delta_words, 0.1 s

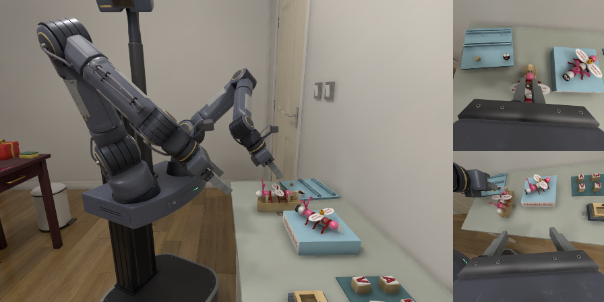R -11 244 615, 66 70 27, 24 15 -96, 89. L 192 303 824, 62 78 -1, -2 0 -100, 12. Base. Camera 442, 0 25 97, 100 0 0

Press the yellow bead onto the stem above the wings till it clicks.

R right 0 L left 5 down 12 near 6 ccw 1 close 12 B500500500
